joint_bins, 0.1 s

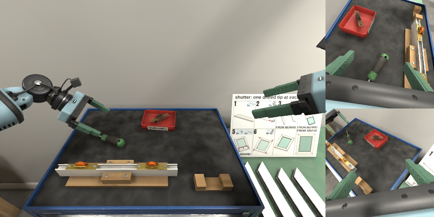R joints 105 80 -72 124 -74 57 -4, 428 -262 262, 49 59 -64, 77 -64 -1, 110. L joints 89 55 -78 86 -53 68 -67, 516 225 116, 3 -75 -66, -100 -3 -2, 110. Torso joints 502. Base. Head 0 38. Camera 120 0 480, 79 0 -61, 0 -100 0

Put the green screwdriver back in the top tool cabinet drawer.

128 128 128 128 128 128 128 254 132 133 126 143 119 115 151 255 128 128 128 128 128 128
